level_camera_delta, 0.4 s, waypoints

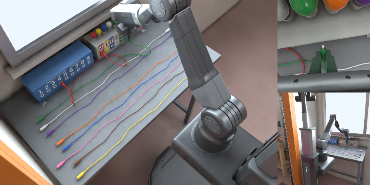R -57 981 960, -11 99 13, 75 0 66, 10. Base. Camera 1847, 0 84 54, 100 0 0

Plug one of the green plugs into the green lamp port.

R493516497500492500490
